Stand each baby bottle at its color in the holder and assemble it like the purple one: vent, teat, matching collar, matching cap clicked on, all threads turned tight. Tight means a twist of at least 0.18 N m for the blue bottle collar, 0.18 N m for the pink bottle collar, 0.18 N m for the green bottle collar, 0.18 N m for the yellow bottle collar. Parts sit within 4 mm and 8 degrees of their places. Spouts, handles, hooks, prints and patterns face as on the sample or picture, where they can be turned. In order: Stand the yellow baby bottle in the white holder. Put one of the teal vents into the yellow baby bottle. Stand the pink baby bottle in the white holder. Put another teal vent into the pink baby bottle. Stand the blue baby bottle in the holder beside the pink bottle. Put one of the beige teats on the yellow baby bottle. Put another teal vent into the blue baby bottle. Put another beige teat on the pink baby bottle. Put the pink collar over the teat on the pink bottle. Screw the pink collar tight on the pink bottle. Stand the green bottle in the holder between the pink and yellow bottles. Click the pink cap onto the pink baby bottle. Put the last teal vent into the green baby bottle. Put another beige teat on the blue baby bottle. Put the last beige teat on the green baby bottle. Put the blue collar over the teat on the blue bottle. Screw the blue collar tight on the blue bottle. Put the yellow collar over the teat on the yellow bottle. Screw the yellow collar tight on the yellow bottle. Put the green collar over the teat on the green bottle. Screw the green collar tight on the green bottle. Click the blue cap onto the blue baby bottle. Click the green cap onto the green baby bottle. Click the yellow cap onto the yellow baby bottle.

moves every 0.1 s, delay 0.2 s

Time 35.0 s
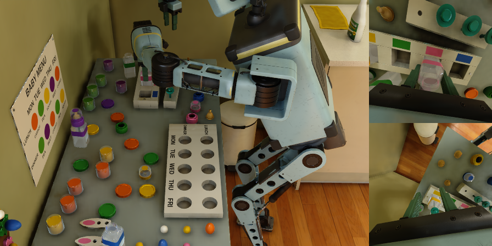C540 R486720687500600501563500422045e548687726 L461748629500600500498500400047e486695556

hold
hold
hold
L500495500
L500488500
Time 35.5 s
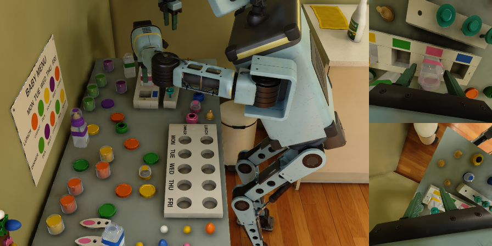C540 R486720687500600501563500422045e548687726 L461748629500600500498500400068e486695556

L500476499500498500500
L500464497500494500500
L499461491500489500500
R500500499 L499465483500485500500
R500501493 L499474472500483500500
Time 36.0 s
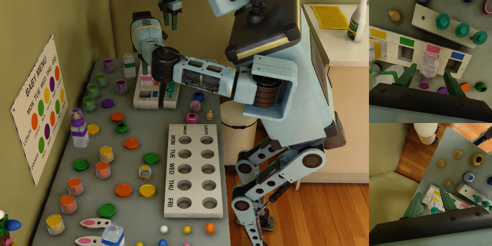C540 R486720687500600501563500422045e548687726 L461734627500600500507500400068e486687554

R500502484 L500483464500482500500
R500506469 L499490458500482500500
R501509456 L499492457500482500500
R501512448 L499493458500482500500
R501513446499500500500e474498480 L500493458500482500500
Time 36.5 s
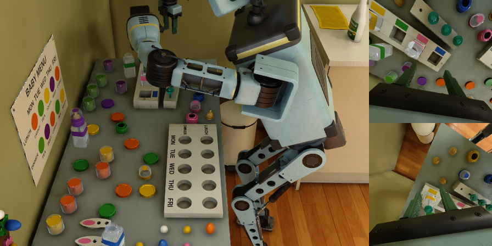C540 R486722675500600501563501422045e543687722 L461725608500600500539501408068e483683535

R501514445 L500493458499482499500
R502513445 L499493458499483499500
R501514445 L499494458500482500500
R501514446 L499493458500482500500
R501514446e473502466 L499493457500482500500e511495463
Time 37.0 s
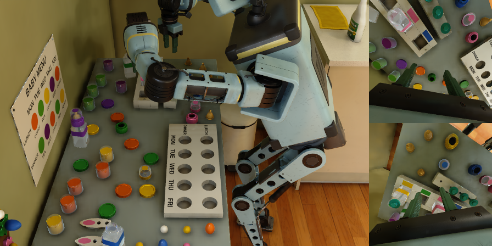C540 R487729645500600500563500422045e527688709 L461721585500600500568501426068e485682513

R501514448e475501464 L500493458500483500500
R501514454e479502466 L500496461499483499500
R501514462 L499499466499482499500
R501513474 L499502475500486500500
R500511485 L500504484500492500500
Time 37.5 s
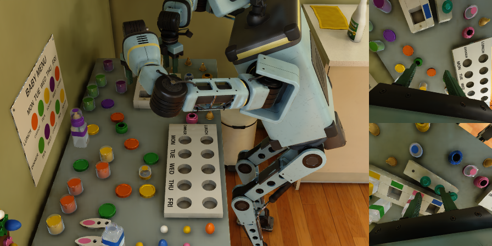C540 R488737619501600500563500422045e515690690 L460718564500600500588500453068e491681495

R500506494 L500503493
R500502498 L500501498
L500500500
hold
hold
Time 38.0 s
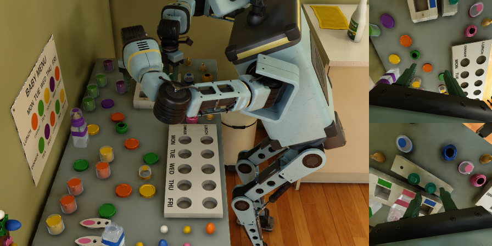C540 R488740614500600500563500422045e513691687 L461719559500600500591500459068e493682491

R500505501
R501509501
R501514501
R501516500
R500513500
R500508500
R500504500
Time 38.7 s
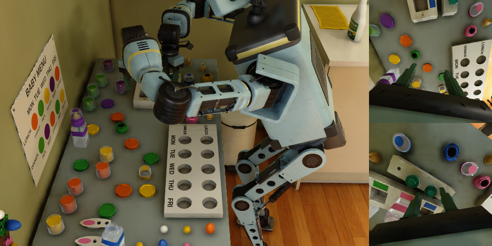C540 R488746615501600500563500422045e513695687 L461720559500600500591500459068e493682491

hold
R500500500
R500500500500500501475
hold
hold
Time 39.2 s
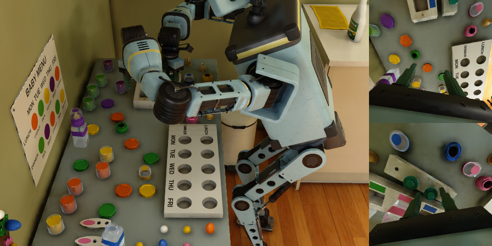C540 R488748615500600500563500422045e513696688 L460719559500600500591500459068e493682491

hold
hold
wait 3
R500493500 L499500491500499500500
R500485500 L499500481
R499473500 L498501466500499500500
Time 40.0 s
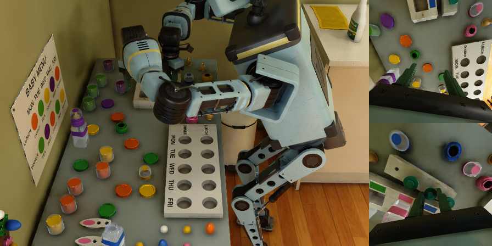C540 R488747615500600500563500422030e513695688 L460719559500600500591500459068e494682490

R498464500 L497502454500499500500
R492461503e501476497 L496503447500499500500
R485463508 L496505445500499500500
R475467514 L496505445500499500500
R467473517 L496505445499499500500e528506473
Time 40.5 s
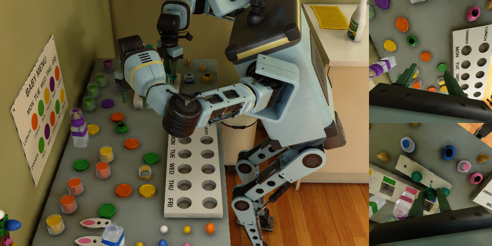C540 R486731616499600500563500423030e514685687 L459720537500600501592500461068e505686474

R464478518 L496504445499498500500e527503476
R465481518 L496504445
R469488516500500500500 L496505445
R475495513 L497505445500499500500
R482500509 L497505445
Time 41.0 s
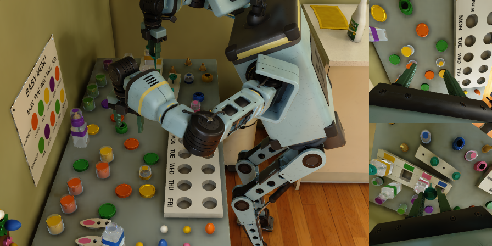C540 R468717625500600499563499423030e513681684 L457723507500600500593500463068e519689462

R489503506 L496504445499499500500
R495503503 L496504445499499500500
L496504445500498500500
L496505445
L496505444499499500500
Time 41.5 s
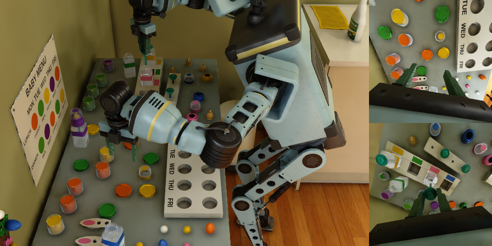C540 R461718628500600499563499423030e513681683 L455726477500600500594500465068e527692456

L496504445499499500500
L496504446
Re499500500 L496505446499499501500e494495503
L495505448499499501500
L496506455499499500500
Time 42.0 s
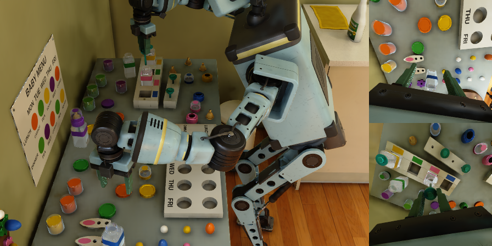C540 R461718628500600499563499423030e513681683 L453728447500600501594500467068e527692456

L497509464499499500500
L497508476
L497507486
L498504494
hold
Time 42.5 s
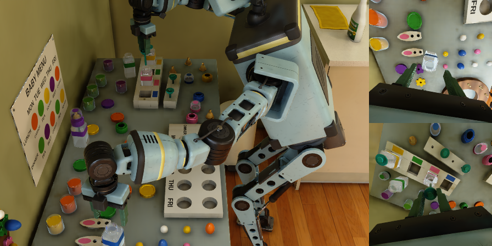C540 R461718628500600499563499423030e513681683 L452732427500600500595500469068e520691460

L500500500500499500500
hold
hold
hold
hold
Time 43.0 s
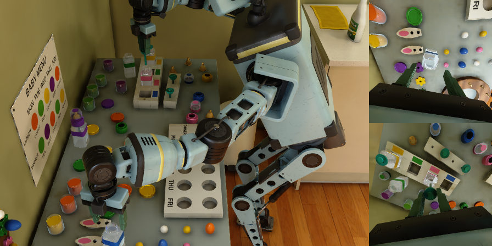C540 R461718628500600499563499423030e513681683 L452733426500600500595500469068e520691461

R500506499
R500512499
R500519500
R500523500e500508504
R500525500
R500523500
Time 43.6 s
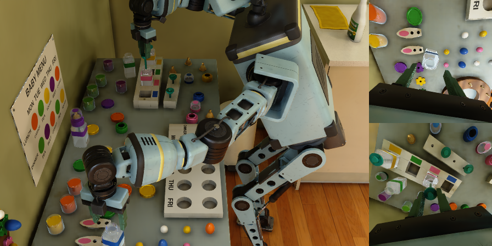C540 R461725628500600499563499423030e513685684 L452733426500600500595500469068e520691461

R500520500
R500516501
R500511501
R501508500
R500505499
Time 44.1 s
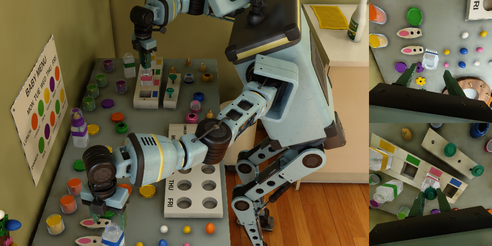C540 R461735628500600499563499422030e512690685 L452733426500600500595500469068e520691461

hold
hold
R500502500
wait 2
L499506503
L498513505500501500500
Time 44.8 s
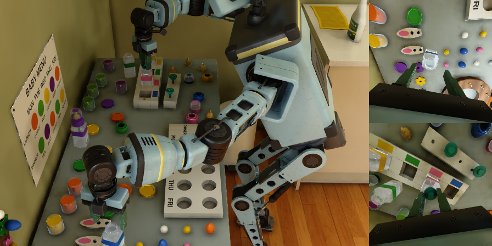C540 R461736628500600499563500422030e512690685 L452733426500600500595500469068e520691461

L498521503
L499526501500501500500
L500528500
L500526500
L500519500
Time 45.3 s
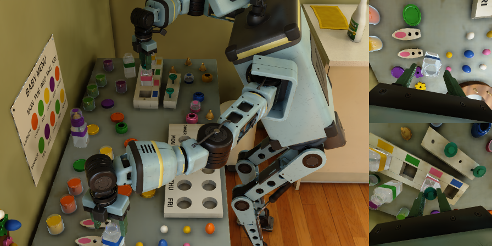C540 R461736628500600499563500422030e512690685 L451744427500600500595500468068e522695459

L500512500
L500506500
hold
hold
L500500500500500500468
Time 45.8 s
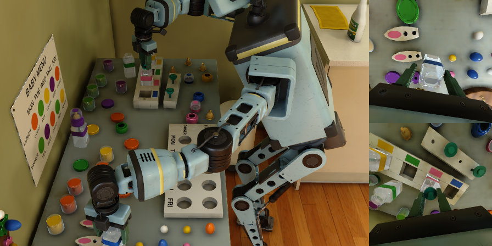C540 R461736628500600499563500422030e512690685 L451750427500600500595500468068e522697459

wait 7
R500500500
hold
hold
hold
R500500500500500500515
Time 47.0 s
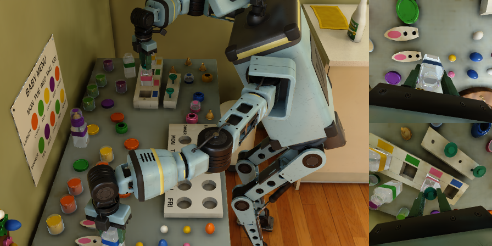C540 R461736628500600499563499422030e512690685 L452750427500600500595500468047e522697459

hold
hold
hold
R500498500
R500491500 L502500499
R501483501500500500481 L504500497
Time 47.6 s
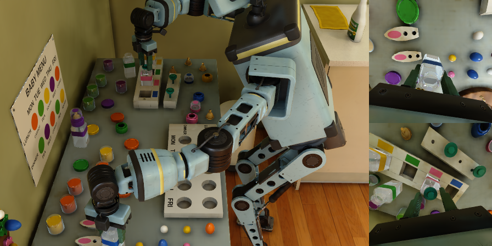C540 R461736628500600499563499422045e512690685 L451750427500600500595500468047e522697459

R503477504 L506500496
R508479510 L505496496
R516489519 L503488498
R523502528 L501478500
R528512535e522506540 L500465502
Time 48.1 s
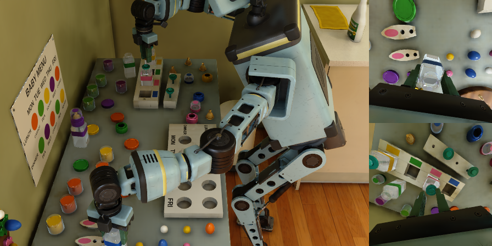C540 R464726631500600499563500423026e515686690 L454749426500600500595500468047e524697458

R531516538 L500459505
R531516538 L500465512500499499500
R531516537 L500476524500498499500
R531517537 L501489539500497500500
R532517538 L503496549500497500500
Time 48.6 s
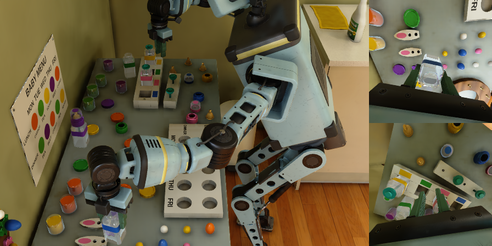C540 R479733651499600500563500422026e529691712 L454732430500600500595500469047e524693458

R532517538e539506530 L503500554500498500500
R531517537 L502502556501498500500
R530517536 L502503556501497500500
R528517533 L503502556501497500500
R522516528 L502501556501498500500
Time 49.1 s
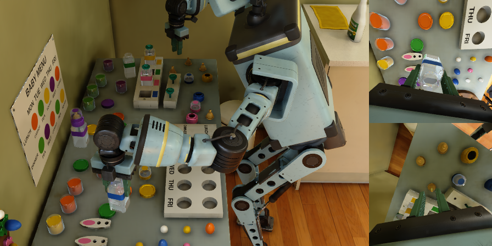C540 R496743671500600500563500422026e551696728 L455730457500600499596500474047e530694455

R517515521501500499500 L502502556501498499500
R510512513 L502503555501497499500e486496506
R505508506 L502502555
R502504502 L502501555500498500500
L502502556500497500500
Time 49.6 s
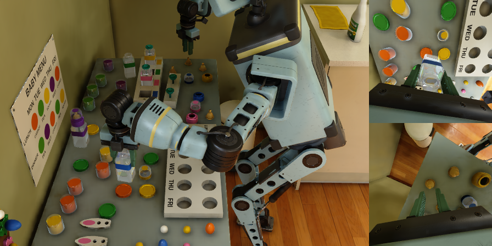C540 R505750683500600500563500422026e563699733 L456731487500600500598500478047e524693458

L502501555
L502501555501498500500
L502501555501497500500e475495520
L503501555500497500500
L502501555500498500500
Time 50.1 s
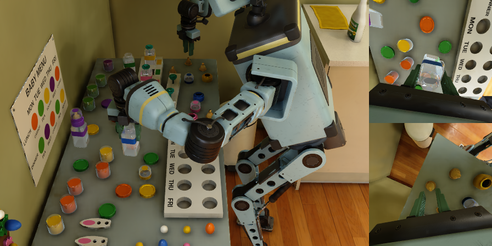C540 R506751683500600501563500422026e563699733 L457731517500600500598500483047e511692467

L502501555501498500500
L502501555501498500500
L503502555500498500500
L503502555500497500500e476496537
L502501555e478494540
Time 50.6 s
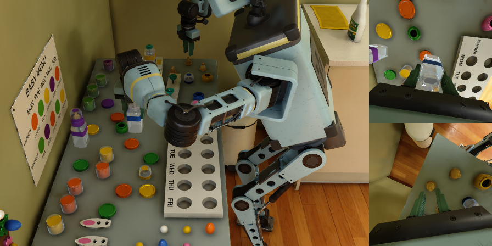C540 R506751683500600501563500422026e563699733 L458732547501600500599499487047e496691484

L502501555501498500500e480495542
L502501554500497500500
L502502554500497501500
L502501555501498501500
L502501555501498500500
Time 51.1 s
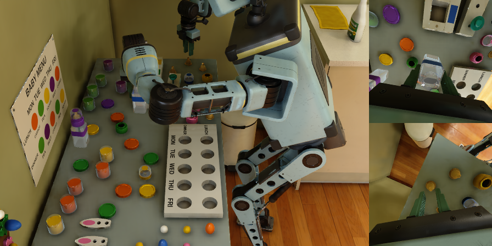C540 R506751683500600501563500422026e563699733 L460733577501600499600499492047e485689508

L502502551500498500500
L502505542500498500500
L502507532500498500500
L501507521501498501500
L500506512
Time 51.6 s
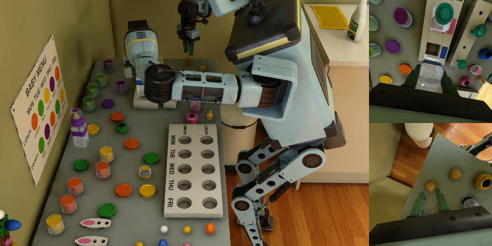C540 R506751683500600501563500422026e563699733 L461735603501600500600499496047e482690531

hold
hold
hold
hold
hold
